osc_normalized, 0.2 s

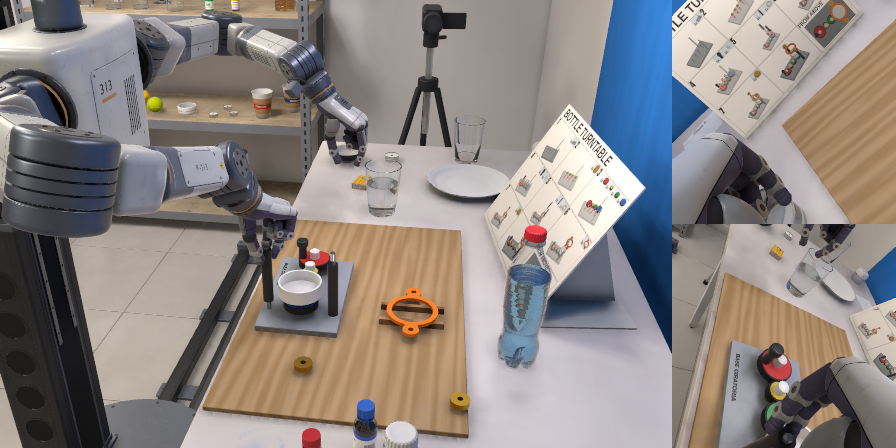R 379 -71 133, 1 2 -100, 41 91 3, 9, tips 15 35 124, 23 58 125, 6 60 125, -10 42 56, -22 42 51. L 470 308 152, 0 0 -100, -99 14 0, 14, tips 15 -26 124, 15 -68 126, 6 -43 74, -9 -40 66, -21 -39 59. Camera 632 -1004 689, -13 88 -46, 99 14 0

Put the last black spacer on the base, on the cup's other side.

[-0.002, -0.006, -0.072, 0.000, 0.000, 0.000, 1.00, 0.000, 0.000, 0.000, 0.000, 0.000, 0.000, 0.000, 0.000, 0.000, 0.000, 0.000, 0.000, 0.000, 0.000, 0.000, 0.000, 0.000, 0.000, 0.000, 0.000, 0.000, 0.70, 0.000, 0.000, 0.000, 0.000, 0.000, 0.000, 0.000, 0.000, 0.000, 0.000, 0.000, 0.000, 0.000, 0.000, 0.000]
